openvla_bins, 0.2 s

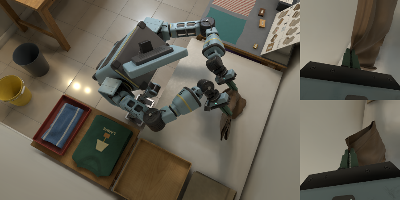R 421 71 1243, 68 67 31, -61 28 74, 5. L 503 -66 1387, 67 68 31, -62 27 74, 4. Base. Camera 1543, -4 -37 -93

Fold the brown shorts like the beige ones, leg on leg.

109 127 144 135 122 138 0 113 128 143 134 123 139 0 128 128 128
